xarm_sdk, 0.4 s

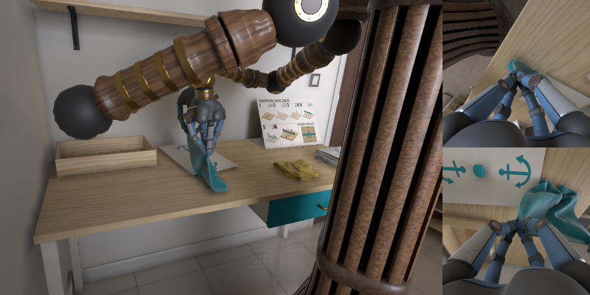R 592 -159 183, 5 6 -100, -37 93 4, 0, tips 0 -9 179, 14 4 178, 3 11 178, -11 -2 179. L 410 -12 183, -6 -11 -99, 67 73 -12, 0, tips 0 11 182, 10 2 184, -1 -7 183, -13 4 179. Base. Camera -69 766 498, 46 -83 -32, -86 -50 7
right.set_servo_cartesian([591.6, -159.0, 183.4, 177.8, 4.0, -158.2])
right.set_gripper_position(0)
right.move_thumb(0.0, -8.6, 179.0)
right.move_index(14.3, 3.6, 178.3)
right.move_middle(3.0, 11.0, 178.3)
right.move_ring(-11.1, -1.5, 179.5)
left.set_servo_cartesian([409.8, -11.9, 182.7, -173.0, 1.9, 137.5])
left.set_gripper_position(0)
left.move_thumb(0.0, 10.7, 182.1)
left.move_index(10.3, 2.1, 183.9)
left.move_middle(-1.1, -7.1, 182.6)
left.move_ring(-12.7, 4.0, 178.7)
base.move(0.0, 0.0, 0.0)

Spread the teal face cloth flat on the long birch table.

right.set_servo_cartesian([600.5, -143.2, 240.5, 177.5, 5.5, -152.9])
right.move_thumb(0.0, 18.5, 158.8)
right.move_index(-22.7, -0.4, 150.4)
right.move_middle(0.3, -25.2, 149.8)
right.move_ring(28.2, 0.1, 148.8)
left.set_servo_cartesian([408.8, 3.9, 240.8, -169.9, 2.4, 133.9])
left.move_thumb(0.0, -24.3, 158.1)
left.move_index(-40.0, 0.4, 147.5)
left.move_middle(0.1, 39.6, 147.9)
left.move_ring(24.5, 0.1, 150.3)
base.move(-0.1, 0.0, 0.0)
